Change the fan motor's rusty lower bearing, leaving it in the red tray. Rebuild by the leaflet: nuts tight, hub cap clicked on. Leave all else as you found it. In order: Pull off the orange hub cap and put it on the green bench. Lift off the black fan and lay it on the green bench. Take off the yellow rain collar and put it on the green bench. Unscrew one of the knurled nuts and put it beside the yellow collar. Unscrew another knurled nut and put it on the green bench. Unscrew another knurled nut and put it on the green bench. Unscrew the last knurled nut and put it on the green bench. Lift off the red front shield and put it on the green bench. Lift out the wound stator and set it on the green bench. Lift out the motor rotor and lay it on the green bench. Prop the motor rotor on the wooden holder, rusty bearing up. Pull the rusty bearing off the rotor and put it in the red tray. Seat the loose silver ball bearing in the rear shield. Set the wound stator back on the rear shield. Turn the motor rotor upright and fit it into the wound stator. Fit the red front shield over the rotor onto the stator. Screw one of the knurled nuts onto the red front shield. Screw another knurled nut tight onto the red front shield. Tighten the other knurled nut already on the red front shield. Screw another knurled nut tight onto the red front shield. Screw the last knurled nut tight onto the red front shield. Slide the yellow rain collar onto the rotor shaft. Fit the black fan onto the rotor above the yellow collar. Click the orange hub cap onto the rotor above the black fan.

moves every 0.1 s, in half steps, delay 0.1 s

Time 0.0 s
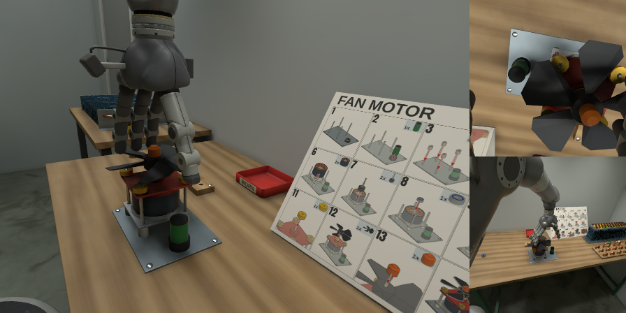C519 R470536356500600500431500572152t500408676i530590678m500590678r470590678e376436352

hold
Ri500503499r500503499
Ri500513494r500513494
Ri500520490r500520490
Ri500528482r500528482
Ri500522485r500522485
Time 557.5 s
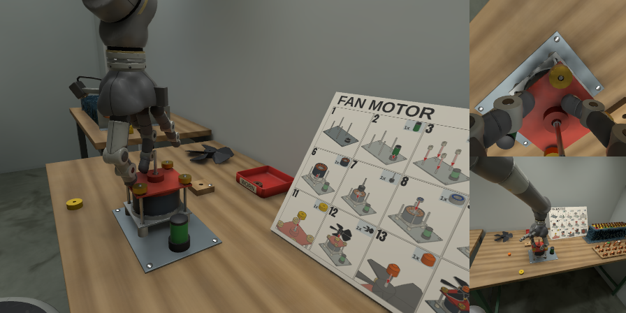C519 R457547369500600505515495599027t500474676i530625657m500524678r470624657e371430373

R466500536
R446500504
R426502509
R433500511
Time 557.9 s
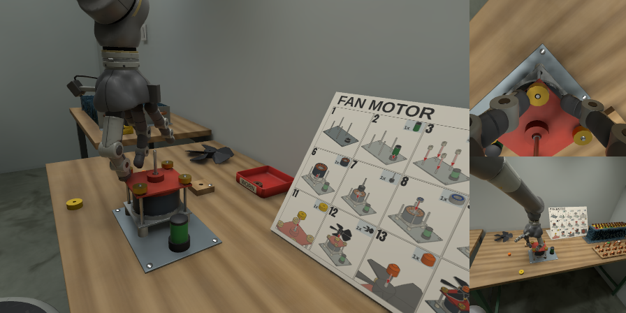C519 R445547374501600504514496599031t500470677i530625657m500524678r470624657e363426374

R468498468t500507498
R506500437t500503499
R534500464
R552500497
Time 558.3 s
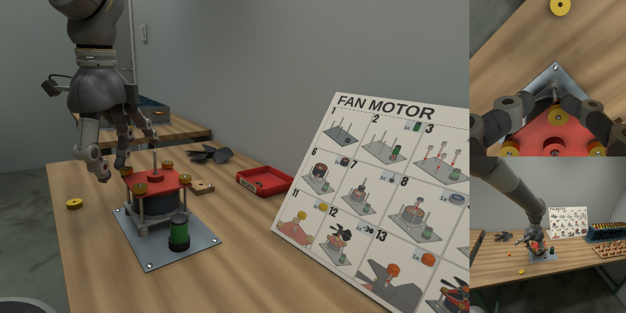C519 R447547367501600505514495599032t500474676i530625657m500529679r470624657e362426372

R570500491t500499500m500497499
R562502494m500494498
R531502538
R494500565m500499500
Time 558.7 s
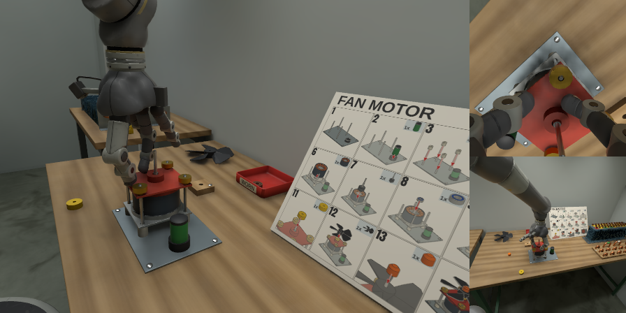C519 R457547369500600505515495599028t500473676i530625657m500524678r470624657e371430373

R464500536
R446500504
R428502509t500503499
R433500524
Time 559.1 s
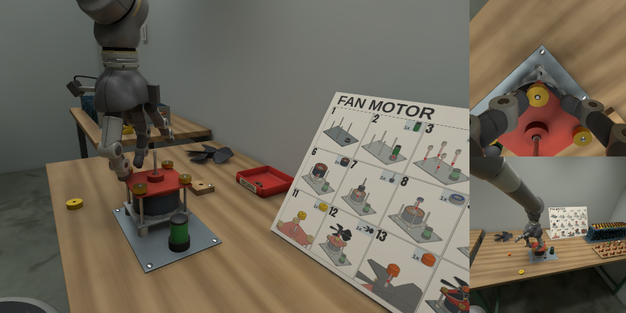C519 R447547373501600504514496599033t500468677i530625657m500524678r470624657e363426374

R465500516t500508499
Rt500503500
Rt500501500
Rt500499500
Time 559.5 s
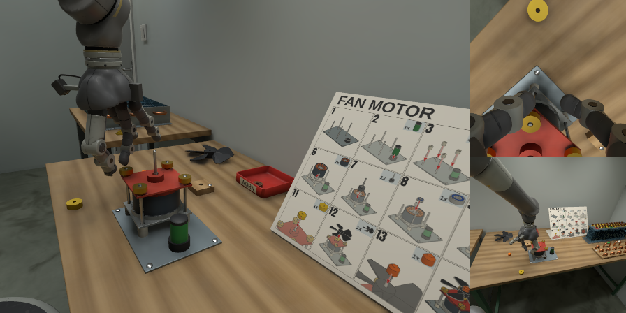C519 R443547375501600504514496599027t500474676i530625657m500524678r470624657e359424375

R501498488
R503498452
R512498437
R534498466
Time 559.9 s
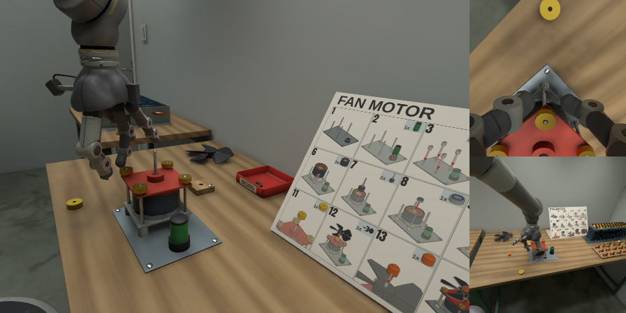C519 R444547367501600504514495599028t500473676i530625657m500524678r470624657e360425373

R552500497
R570500491
R562504494
R529502538500502500500m500496499
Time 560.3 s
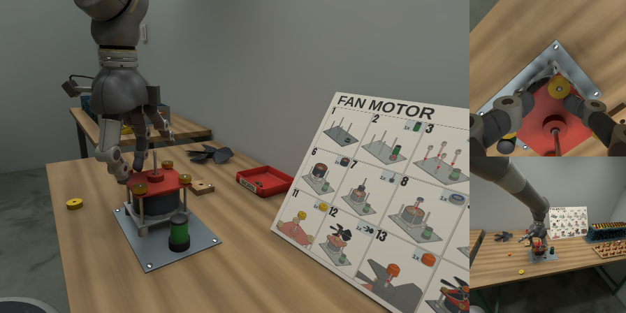C519 R457547366500600505515495599028t500473676i530625657m500525678r470624657e370430372

R494500565m500499500
R466500536
R446500506
R427502511
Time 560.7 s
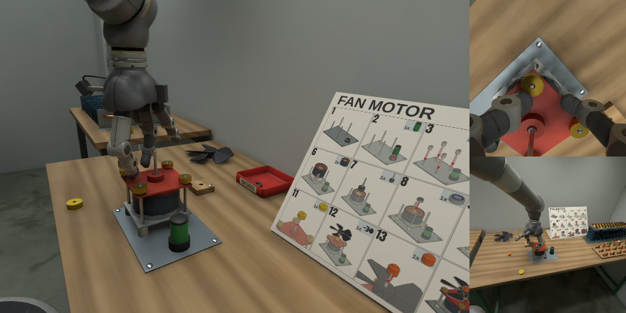C519 R449547372501600504515496599033t500468677i530625657m500524678r470624657e366427375

R433500511t500506499
R470498468t500507499
R506498437t500503500
R534500464
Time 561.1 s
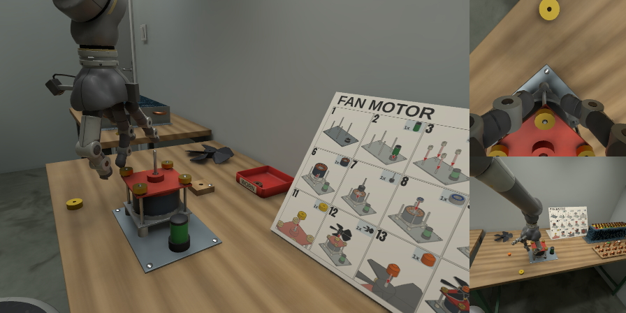C519 R445547366501600505515495599028t500474676i530625657m500525679r470624657e360425373

R552500497
R570500491t500499500
R562504494
R528504536m500497499
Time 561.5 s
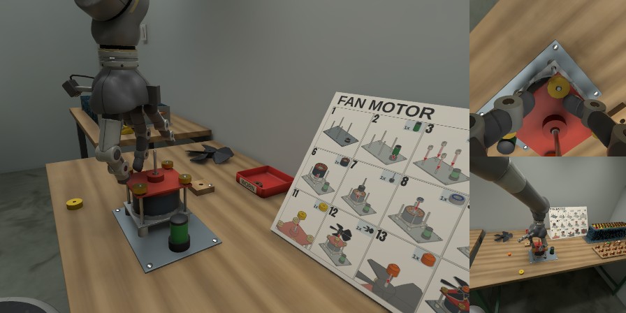C519 R457547367500600505515495599028t500473676i530625657m500525678r470624657e370430372

R494502565
R466500536
R446498504
R427500511t500502499m500501500
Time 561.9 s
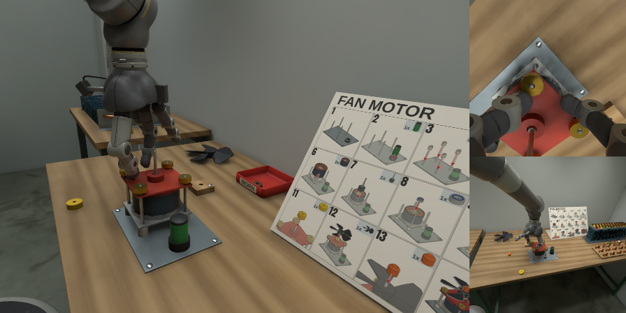C519 R452547372501600504515496599032t500468677i530625657m500524678r470624657e366427375

R435500510t500506498
R470498468t500507498
R504498438t500503499
R534500466t500501500
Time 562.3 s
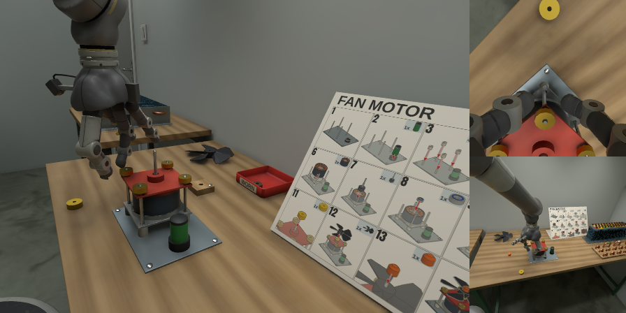C519 R445547366501600505515495599028t500474675i530625657m500525678r470624657e360425373

R552500497t500500501
R570500491m500498500
R560504494m500495499
R528504536m500497500
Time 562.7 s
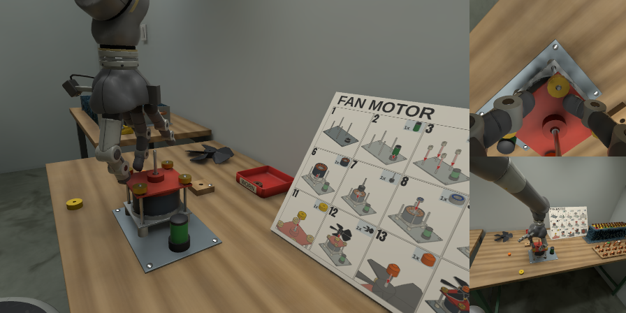C519 R457547367500600505515495599028t500474676i530625657m500525678r470624657e370430373

R494502563m500499500
R466500536
R446500506
R427502511t500501499
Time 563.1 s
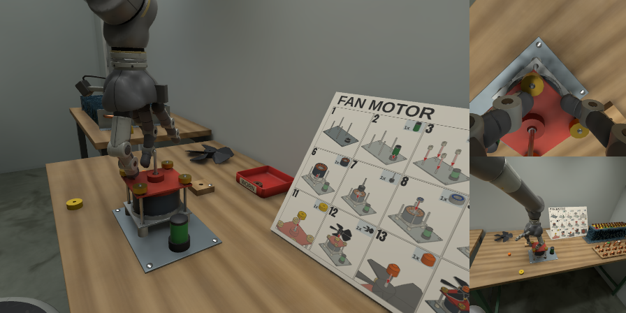C519 R449547372501600504515496599033t500468677i530625657m500524678r470624657e366427375

R433500513t500505498
R470498474t500506498
R506498443t500503499
R534500464t500501500
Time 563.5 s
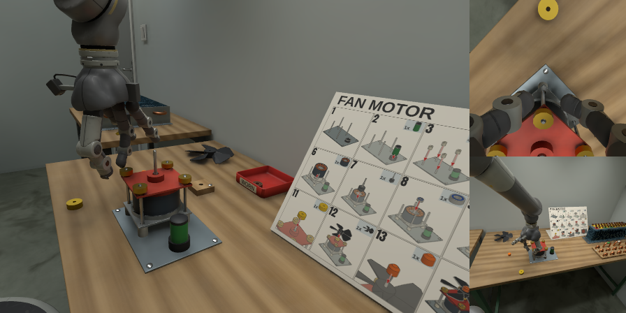C519 R445547367501600505515495599028t500474676i530625657m500525678r470624657e360425373

R551500491
R567500488
R560504492m500496499
R528504532
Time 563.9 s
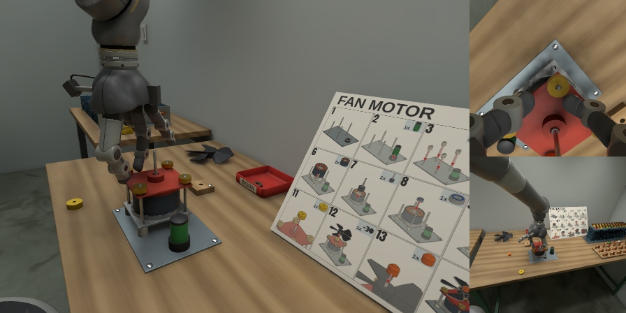C519 R456547366500600505515495599028t500474676i530625657m500525678r470624657e370430373

R492502559
R464500536
R447500510
R431502513t500501500
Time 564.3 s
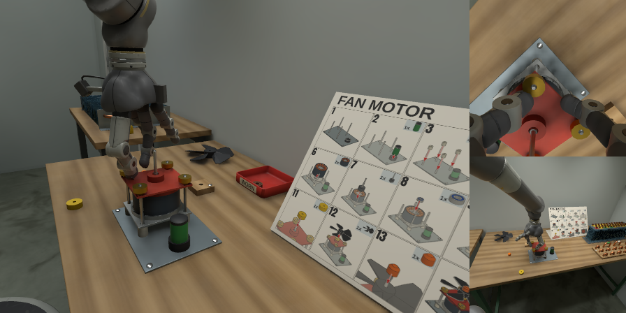C519 R451547372501600504515496599032t500469677i530625657m500524678r470624657e366427375

R435502512t500505499
R468498474
R504498444
R534498464t500501500
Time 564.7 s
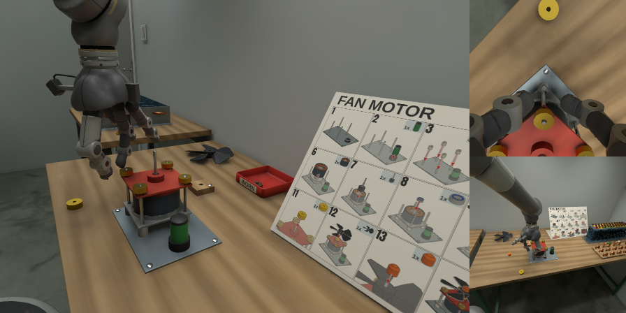C519 R445547367501600505515495599028t500473676i530625657m500525678r470624657e360425373

R553500490
R567500490
R560506492
R528504532
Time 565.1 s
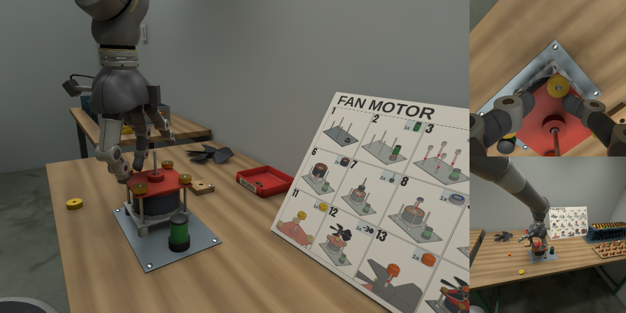C519 R456547366500600505515495599028t500474676i530625657m500525678r470624657e370430373

R492502559
R466500536
R449500509
R427502513
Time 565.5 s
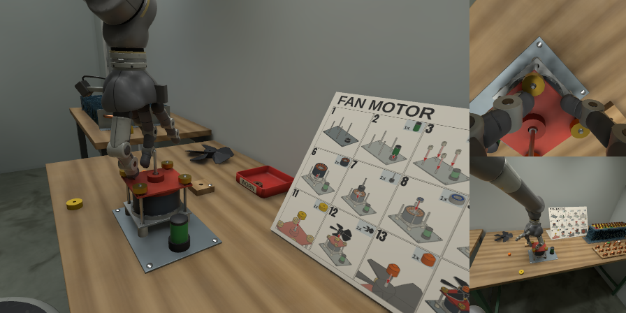C519 R453547372502600504514496599030t500471677i530625657m500524678r470624657e366427375

R425502513
R466498476t500506498
R506498443t500502499
R534498464
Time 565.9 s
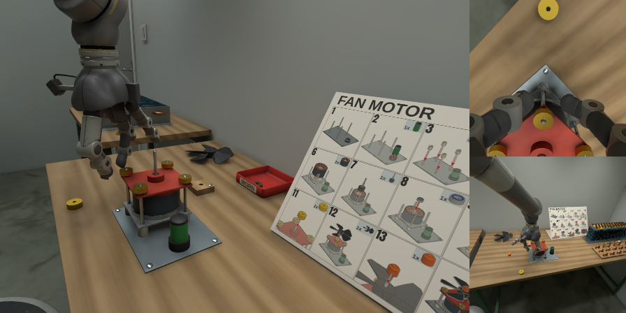C519 R445547367501600505515495599028t500474676i530625657m500525678r470624657e360425373

R550500491
R567502490m500499500
R563506480
R531502488
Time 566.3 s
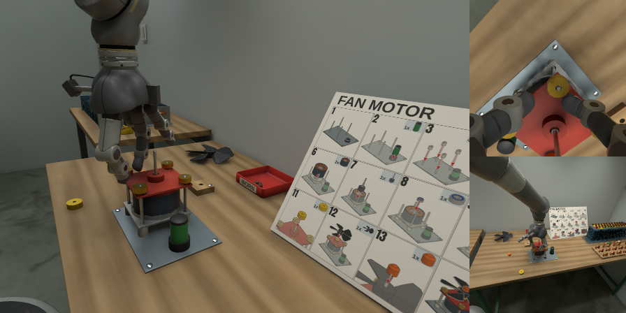C519 R457547365500600505515495599028t500474676i530625657m500525678r470624657e371430373

hold
hold
hold
R499500518501492512500t500499500m500501500
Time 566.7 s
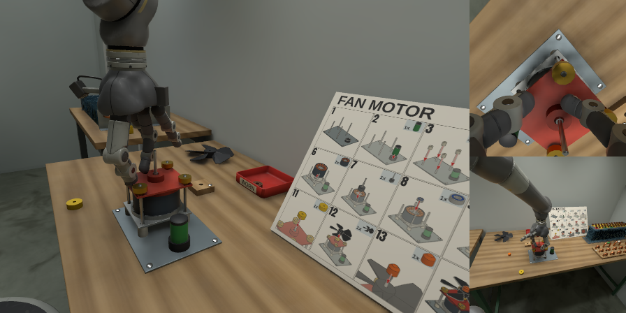C519 R457547365500600505515495599028t500474676i530625657m500525678r470624657e371430373

R496500536502484526500
R492502531502480532500
R485502513502480532500
R482502503500482532500
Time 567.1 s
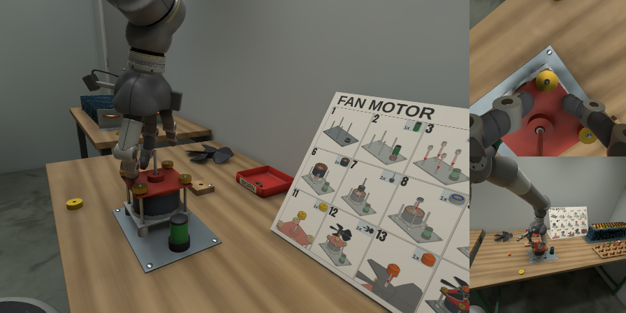C519 R454547370478598504502496600030t500473676i530625657m500525678r470624657e381436374

R484504503500482532500
R488508503498480532500
R492510503496482530500
R496508502497490520500
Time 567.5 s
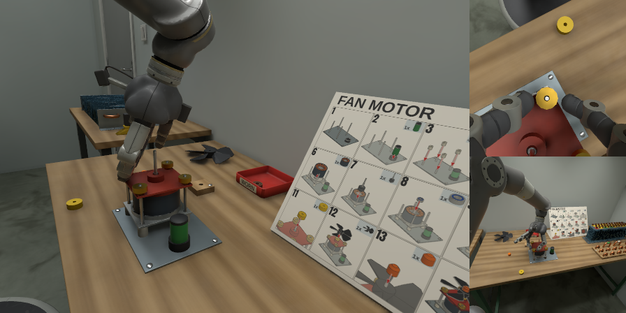C519 R451548370456590498489496599030t500473676i530625657m500525678r470624657e392445375

hold
hold
hold
Rt500505500m500495500
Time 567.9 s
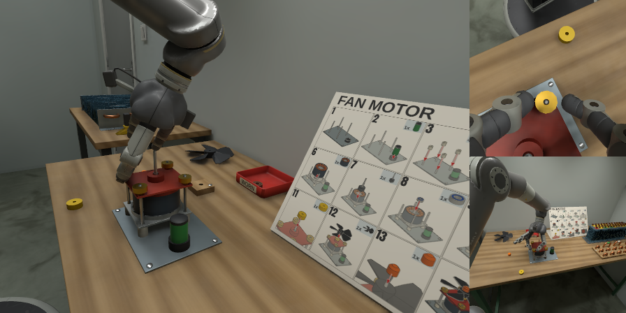C519 R451548370453588498487496599030t500473676i530625657m500525678r470624657e393447375

hold
Rm500495500
Rt500499500m500495500
Rm500495500
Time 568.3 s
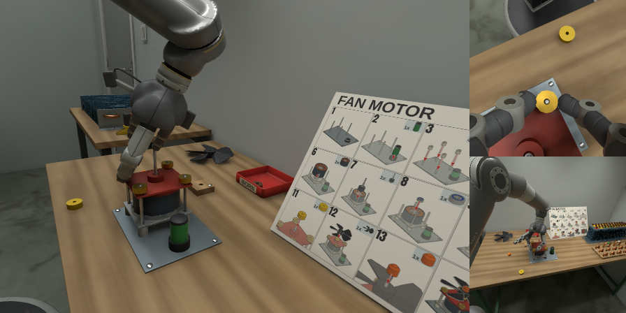C519 R451548370453588498488496599022t500474676i530625657m500519678r470624657e393447375

Rt500501500m500499500
Rt500515495i500497503m500482492r500497503
Rt500528488i500493506m500464480r500493506
Rt500536482i500493506m500452469r500493506
Ri500492506m500453470r500492506
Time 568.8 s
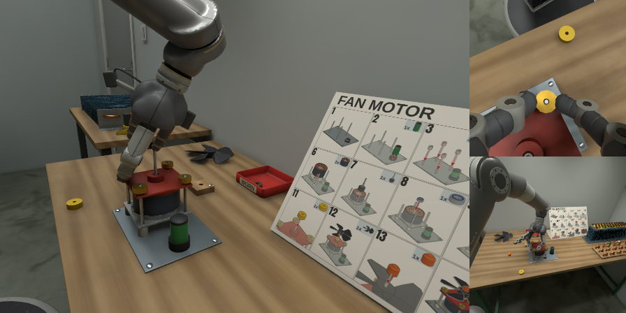C519 R451548370453588498488496599017t500477675i530621661m500517677r470620661e393447375

Ri500492506r500492506
Ri500492506r500492506
Ri500492505r500492505
Ri500492505r500492505
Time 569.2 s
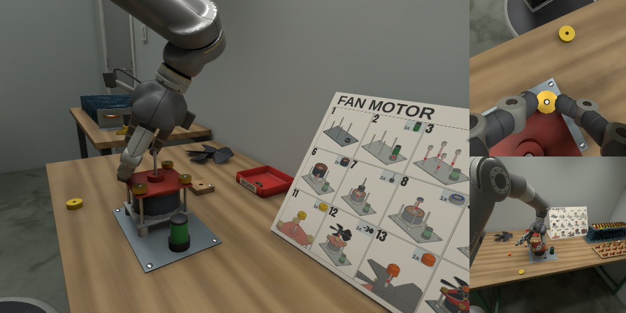C519 R451548370453588498488496599016t500478675i530610668m500517677r470610668e393447375

R502498500500506500500i500492505r500493504
R502498500500520500500i500492505r500492504
R502498498500532500500
R500498498500536500500r500494503
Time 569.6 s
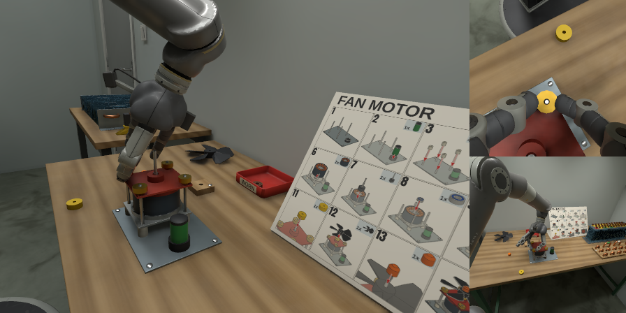C519 R451548370453588503498496600016t500478675i530602673m500517677r470602673e393447374

R500498498500536500500r500494503
R500498500500536500500
R500498500500536500500
R500498500500536500500
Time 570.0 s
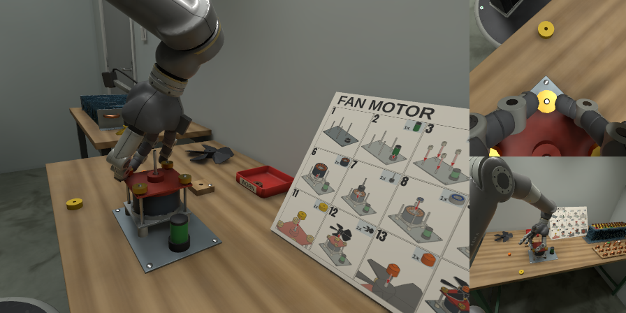C519 R451548370455588515525496597016t500478675i530600675m500517677r470596676e393446371

R500498500500528500500
hold
R504498502
R504498502500504498500
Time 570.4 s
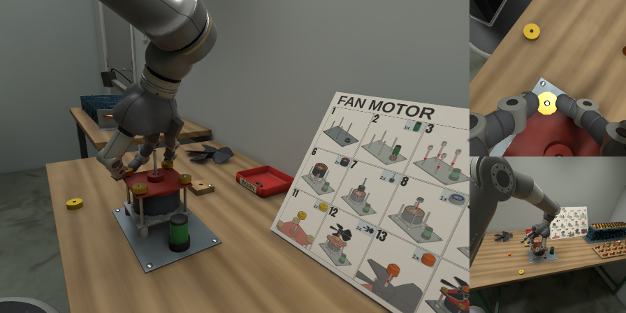C519 R451548369457588521539496592016t500479675i530600675m500518678r470595676e392446370

hold
hold
R500500500500500500500
hold
